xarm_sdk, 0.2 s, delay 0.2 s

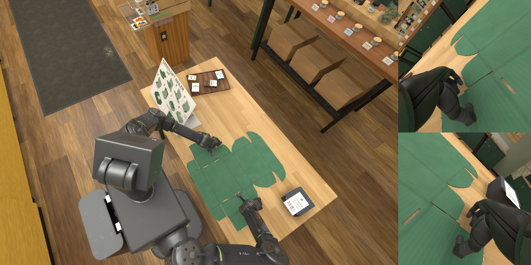R 473 -200 14, -12 1 -99, 99 -9 -12, 28, tips 13 11 91, 13 67 92, 5 37 62, -8 34 56, -18 33 50. L 473 193 13, -12 -1 -99, -99 -9 12, 29, tips 13 -11 91, 13 -68 92, 5 -37 62, -8 -34 56, -18 -33 50. Base. Camera 132 -170 1219, 23 38 -90, 87 -50 1
right.set_servo_cartesian([473.4, -199.5, 14.4, -173.2, 0.1, 85.0])
right.set_gripper_position(298)
right.move_thumb(13.1, 11.3, 90.6)
right.move_index(13.1, 67.5, 91.6)
right.move_middle(5.1, 36.7, 62.2)
right.move_ring(-8.3, 33.6, 55.6)
right.move_little(-18.2, 33.1, 50.5)
left.set_servo_cartesian([473.0, 193.1, 13.4, 173.1, 0.1, -85.0])
left.set_gripper_position(302)
left.move_thumb(13.0, -11.2, 90.6)
left.move_index(13.0, -68.2, 92.0)
left.move_middle(5.0, -36.6, 62.3)
left.move_ring(-8.4, -33.6, 55.6)
left.move_little(-18.3, -32.9, 50.4)
base.move(0.0, 0.0, 0.0)

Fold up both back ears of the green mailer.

right.set_servo_cartesian([541.9, -215.1, 43.3, -185.0, -0.1, 75.6])
right.set_gripper_position(295)
right.move_thumb(13.1, 11.1, 90.6)
right.move_index(12.9, 67.1, 91.4)
right.move_middle(5.1, 35.9, 62.3)
right.move_ring(-8.4, 33.7, 54.8)
right.move_little(-18.0, 33.1, 50.5)
left.set_servo_cartesian([542.4, 208.5, 42.3, 185.1, -0.2, -75.6])
left.move_thumb(13.1, -11.2, 90.9)
left.move_index(12.9, -67.5, 91.5)
left.move_middle(5.0, -36.8, 62.9)
left.move_ring(-8.4, -33.6, 55.7)
left.move_little(-18.0, -32.1, 49.9)
base.move(-0.1, -0.2, 0.0)
